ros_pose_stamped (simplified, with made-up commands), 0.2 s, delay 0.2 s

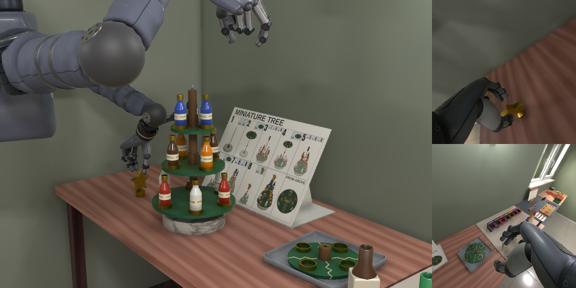R 476 -337 1334, 31 29 -90, 69 -72 0, 43, tips 14 18 124, 24 75 125, 6 76 125, -10 40 66, -22 39 60. L 409 337 874, 0 0 -100, 42 -91 0, 36, tips 15 -21 124, 24 -72 125, 6 -72 125, -10 -40 66, -21 -39 59. Base. Camera 34 -1324 1409, 35 90 -26, 93 -36 0
right_pose: {position: {x: 0.4760, y: -0.3371, z: 1.3336}, orientation: {x: -0.905, y: -0.363, z: -0.204, w: 0.081}}
right_gripper: {position: 0.0425}
right_thumb: {thumb_x: 0.0145, thumb_y: 0.0179, thumb_z: 0.1240}
right_index: {index_x: 0.0240, index_y: 0.0753, index_z: 0.1250}
right_middle: {middle_x: 0.0061, middle_y: 0.0756, middle_z: 0.1255}
right_ring: {ring_x: -0.0096, ring_y: 0.0402, ring_z: 0.0657}
right_little: {little_x: -0.0217, little_y: 0.0387, little_z: 0.0595}
left_pose: {position: {x: 0.4094, y: 0.3371, z: 0.8740}, orientation: {x: 0.977, y: 0.215, z: 0.001, w: 0.001}}
left_gripper: {position: 0.0359}
left_thumb: {thumb_x: 0.0145, thumb_y: -0.0212, thumb_z: 0.1240}
left_index: {index_x: 0.0235, index_y: -0.0722, index_z: 0.1254}
left_middle: {middle_x: 0.0060, middle_y: -0.0719, middle_z: 0.1252}
left_ring: {ring_x: -0.0097, ring_y: -0.0400, ring_z: 0.0657}
left_little: {little_x: -0.0214, little_y: -0.0388, little_z: 0.0593}
base: {forward: 0.0000, left: 0.0000, turn_left: 0.000}

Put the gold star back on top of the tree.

right_pose: {position: {x: 0.4760, y: -0.3372, z: 1.3335}, orientation: {x: -0.905, y: -0.363, z: -0.204, w: 0.081}}
right_gripper: {position: 0.0426}
right_thumb: {thumb_x: 0.0146, thumb_y: 0.0179, thumb_z: 0.1240}
right_index: {index_x: 0.0240, index_y: 0.0749, index_z: 0.1250}
right_middle: {middle_x: 0.0060, middle_y: 0.0760, middle_z: 0.1251}
right_ring: {ring_x: -0.0097, ring_y: 0.0403, ring_z: 0.0648}
right_little: {little_x: -0.0215, little_y: 0.0387, little_z: 0.0595}
left_pose: {position: {x: 0.4098, y: 0.3366, z: 0.8512}, orientation: {x: 0.977, y: 0.215, z: 0.001, w: 0.001}}
left_thumb: {thumb_x: 0.0147, thumb_y: -0.0207, thumb_z: 0.1239}
left_index: {index_x: 0.0244, index_y: -0.0718, index_z: 0.1254}
left_middle: {middle_x: 0.0060, middle_y: -0.0720, middle_z: 0.1252}
left_ring: {ring_x: -0.0097, ring_y: -0.0397, ring_z: 0.0651}
left_little: {little_x: -0.0213, little_y: -0.0388, little_z: 0.0593}
